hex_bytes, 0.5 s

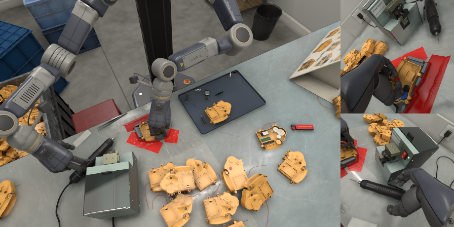R -338 656 235, 12 95 28, 73 10 -68, 60, tips 15 10 124, 23 84 125, 6 85 125, -10 40 66, -21 39 60. L -85 715 363, -5 100 1, 15 0 99, 3, tips 18 -33 107, 19 -58 108, 7 -44 66, -10 -41 59, -22 -41 54. Base. Camera 738, -4 86 51, 100 4 0

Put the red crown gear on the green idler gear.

8008008008008008005EB8008008008008008008008008008008008008008008007F9806826800800800F827FB83C8197FA7D980C800800800800800800800800800800800800
